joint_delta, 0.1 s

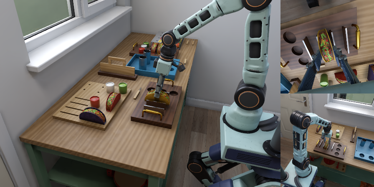R joints 14 6 -2 125 3 42 -17, 414 -100 112, 14 0 -99, 2 100 0, 38. Torso joints 220. Base. Camera 256 840 707, 22 -81 -54, -96 -27 2

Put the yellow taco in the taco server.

R500510500505501487499498 B500500500
